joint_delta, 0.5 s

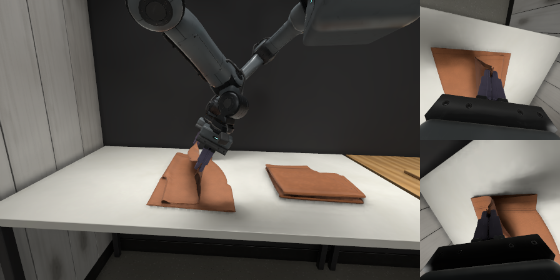R joints 62 55 -110 87 -16 -20 9, 521 -344 90, 48 10 -87, -86 -18 -49, 7. L joints 72 6 -123 107 -74 -50 119, 347 61 138, 43 9 -90, 88 18 44, 5. Torso joints 589. Base. Camera 133 625 380, 30 -92 -26, -95 -32 2

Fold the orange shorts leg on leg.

R588413537393259593569501 L620615593493553723302495 B500500500
